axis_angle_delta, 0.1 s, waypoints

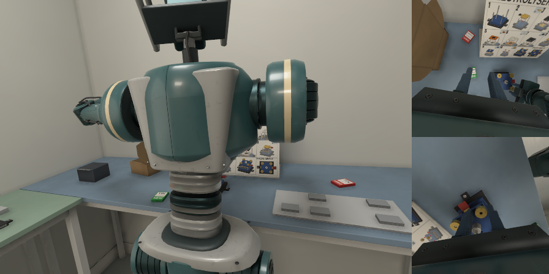R 332 66 91, 0 0 -100, -94 34 0, 33. L 418 268 308, 46 -10 -88, -21 -98 0, 36. Base. Camera -458 -214 419, 91 36 -20, 35 -93 -8

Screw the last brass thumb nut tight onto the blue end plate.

right position: 0.0 0.0 0.0; rotation: -0.03 -0.01 -1.00 0.7; gripper: 1.5
left position: 0.0 0.0 0.0; rotation: 0.35 0.72 -0.59 0.2
base: 0.0 -0.1 0.0
